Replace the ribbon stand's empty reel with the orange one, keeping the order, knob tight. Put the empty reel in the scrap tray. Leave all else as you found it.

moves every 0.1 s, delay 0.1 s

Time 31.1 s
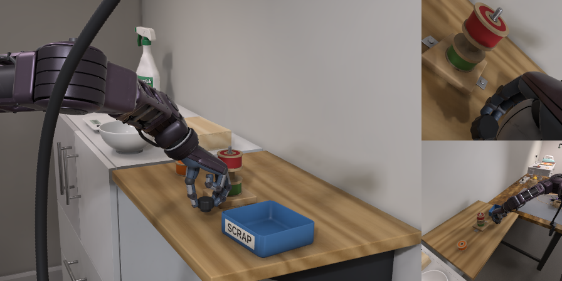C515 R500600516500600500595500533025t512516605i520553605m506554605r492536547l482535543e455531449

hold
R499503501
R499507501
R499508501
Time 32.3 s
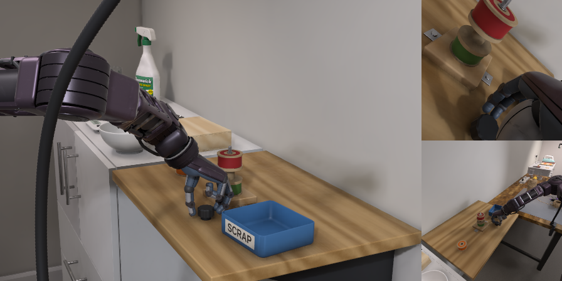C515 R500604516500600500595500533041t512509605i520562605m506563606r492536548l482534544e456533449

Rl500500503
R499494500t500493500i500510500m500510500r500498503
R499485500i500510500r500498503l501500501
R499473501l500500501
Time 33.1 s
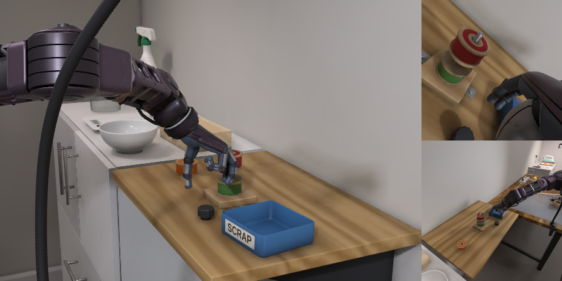C515 R500587516500600500595500533061t512502605i520576605m506576606r492533555l482533549e453526448

R509462522l500500501
R514473532l500500501
R518484541
R519493544
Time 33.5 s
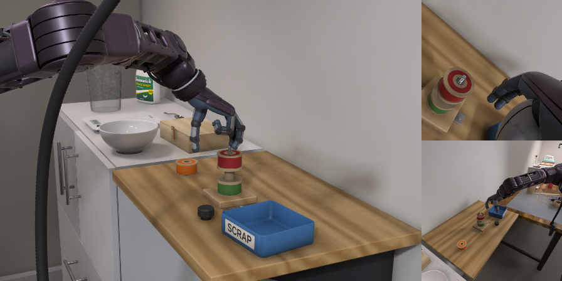C515 R505574525500600500595500533062t512502605i520576605m506576606r492534555l482533550e454518454

R517499541
R513508531
R508519519
R503525509
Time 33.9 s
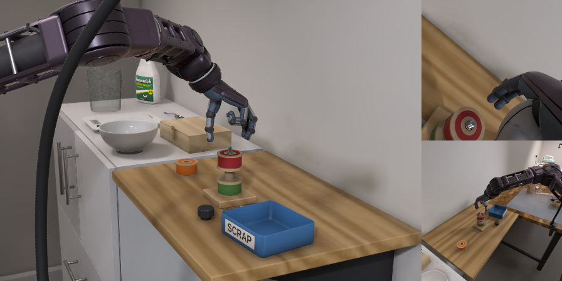C515 R511574538500600500595500533062t512502605i520576605m506576606r492534555l482533550e460518470

R500523504
R499518501t500504500i500494500m500495500
R499515501
R499511500
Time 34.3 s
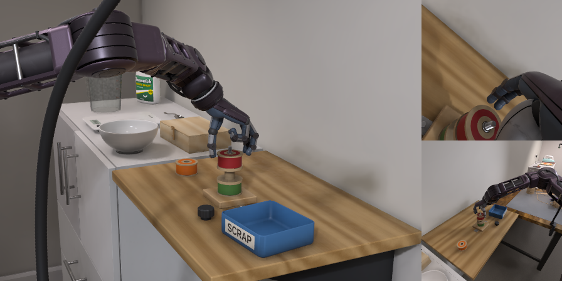C515 R512583541500600500595500533057t512504605i520573605m506574606r492534555l482533550e462522473

Rt500504500i500495500m500495500
Rt500504500i500495500m500494500
R499499501i500495500
Rt500499500i500495500m500494499
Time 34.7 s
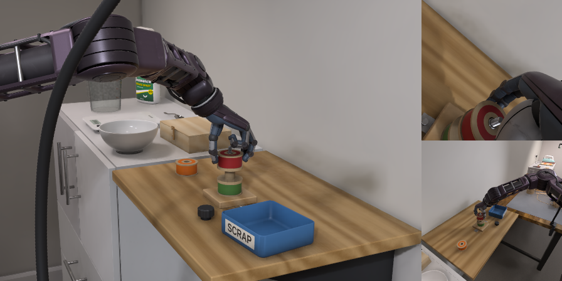C515 R512586540500600500595500533048t512507605i520567605m506568606r492534555l482533550e462524473

Rt500501500i500499500m500498499
Rt501507500i500499500m500497499r500500499l501500499
Rt501513499i499497500m499497499r500500497l501500498
Rt501514499i499496500m499495499
Rt500513499i499494499m500493499l500500498
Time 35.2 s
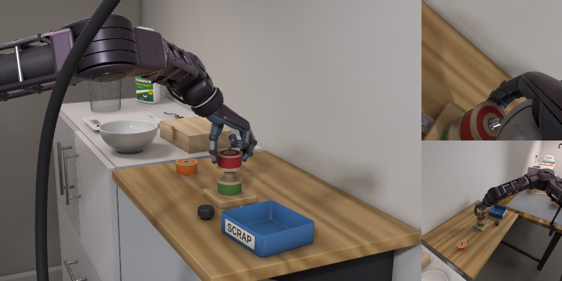C515 R512586541500600500595500533046t513508605i520566605m506566605r492534554l482533549e462524473

Rt500513499i500493499m500492499r500500498l500500498
R499498500r500500498
R498489500r500500498l501500498
R498479501e496486500
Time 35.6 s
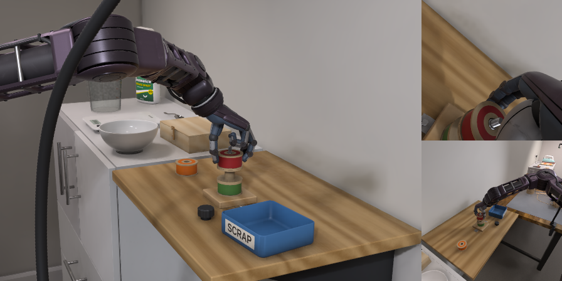C515 R512586540500600500595500533044t512509605i520565605m505566606r492534552l482533547e462524473

R498468501r500500498l500500498
R497463500
R490468497
R481481493i499494499r500501498l500501499
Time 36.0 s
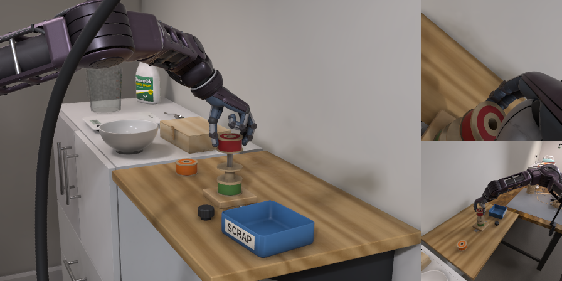C515 R511575540500600500595500533044t512509605i520565605m505566606r492533549l482533545e460518472

R468494488
R459505483
R455515481
R457523482
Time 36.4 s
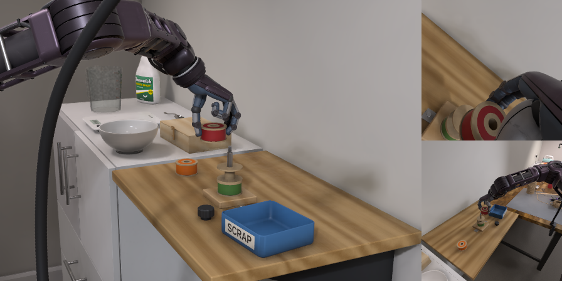C515 R501571536501600500595499533044t512508605i520565605m505566606r492534548l482534544e457514465

R466534487499501501500r499501499l500501499
R475543491e504517494
R486549496e508521500
R494547499
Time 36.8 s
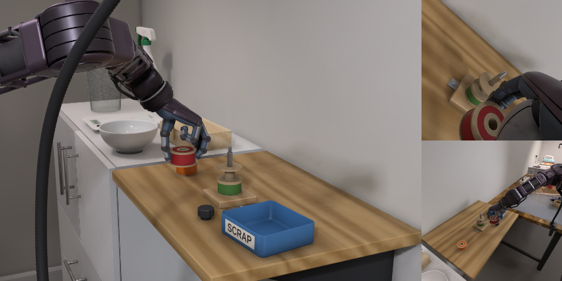C515 R489581530500600500595500532044t512508605i520565605m505566606r492535547l482535543e456519458

R498539501
R499528501
R499514501
hold
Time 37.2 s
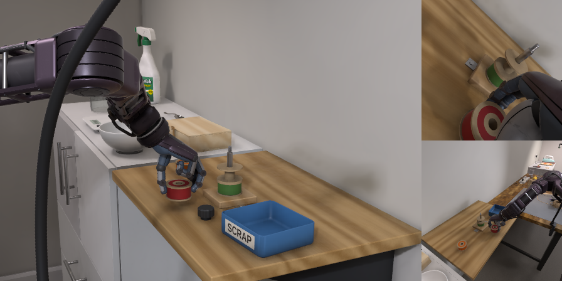C515 R486599530500600499595501532044t512508605i520565605m505566606r491535547l482535543e460527460

R499500500
hold
hold
R499503501
R499506501500500499500
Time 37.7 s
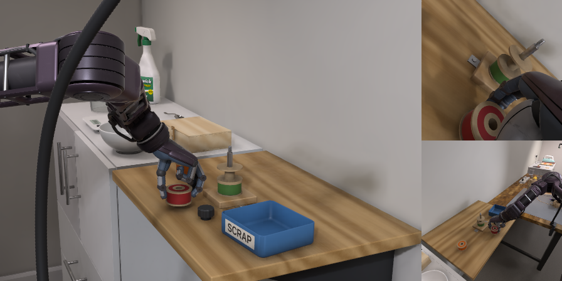C515 R486601529500600499595500532044t512508605i520565605m505566606r491535547l482535543e460528460

R499507501
R499506501t499510499i499495500m500495499r500501500
Rt500503500i500498500m500498500
R499502501t500499500i500501500m500501500r500499500
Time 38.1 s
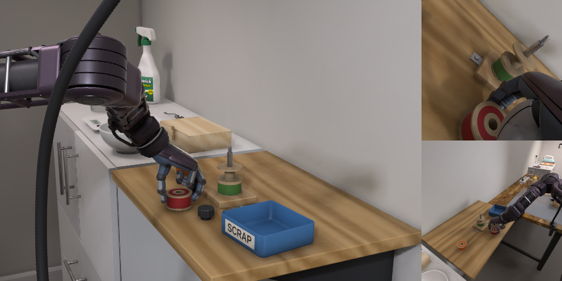C515 R486603530501600499595500532044t512508605i520565605m505566606r491535547l482535543e460530461

Rt501497500i500503500m500503500r500499500
Rt500495500i500505500m500505500
Rt500493500i500510500m500510500r500500503l500499503
Rt500497500i500508500m500508500r500499503
